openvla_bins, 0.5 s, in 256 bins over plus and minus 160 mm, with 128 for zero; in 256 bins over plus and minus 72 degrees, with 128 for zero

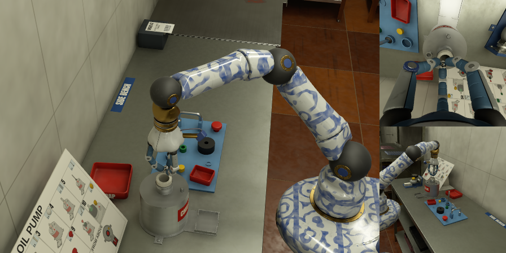R -62 109 1334, -2 75 66, -50 56 -66, 13, tips 0 -14 145, 12 7 146, -13 7 146. Base. Camera 1159, 2 -76 -65

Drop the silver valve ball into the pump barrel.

125 142 135 128 128 128 0 128 128 128 128 128 128 128 128 128 128 128 128
